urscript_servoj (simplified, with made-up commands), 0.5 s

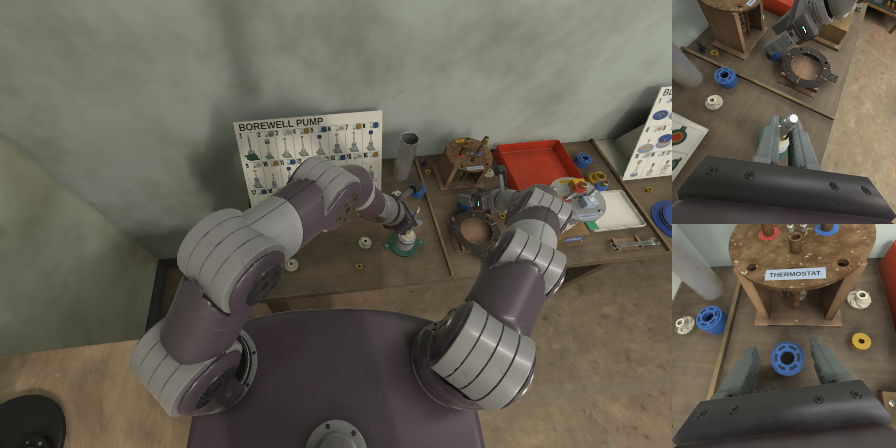R joints 39 94 3 45 76 35 60, 604 -463 61, 66 20 -73, 30 -95 2, 70. L joints -40 48 44 59 117 21 40, 452 -231 158, 25 -62 -74, -93 -37 0, 17. Torso joints 817. Base. Head -1 60. Camera 10 -4 916, 50 -1 -87, -2 -100 0
right: servoj([0.6748, 1.6353, 0.0539, 0.7858, 1.3231, 0.6194, 1.0386])
right: rq_move(66)
left: servoj([-0.6951, 0.8363, 0.7759, 1.0273, 2.0406, 0.3648, 0.6953])
left: rq_move(209)
set_torso([0.817])
set_base([0.000, 0.000, 0.0000])
set_head([-0.0154, 1.0490])

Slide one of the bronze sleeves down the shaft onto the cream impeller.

right: servoj([0.6750, 1.6319, 0.0534, 0.7885, 1.3211, 0.6206, 1.0404])
left: servoj([-0.6948, 1.0108, 0.7881, 0.8732, 2.1167, 0.3845, 0.6135])
left: rq_move(218)
set_torso([0.816])
set_base([0.000, 0.000, -0.0001])
